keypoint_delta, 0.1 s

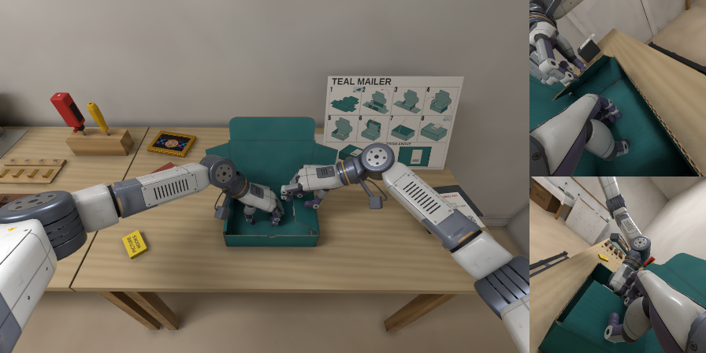R 81 547 401, -40 91 1, -91 -40 0, 24, tips 18 20 106, 17 75 108, 6 43 74, -10 40 66, -22 38 59. L -7 634 402, 0 100 1, -100 0 -1, 41, tips 15 -20 124, 21 -76 125, 4 -76 125, -12 -76 121, -28 -79 109. Base. Head 0 48. Camera 652, 0 74 67, 100 0 0

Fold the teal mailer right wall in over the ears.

R532481502507502500498499500t501498501i500500500m500500500r500501500l500500500 L497514498490500499507500499t500508501i501499500m501500500r500500500l500501500 B500500500
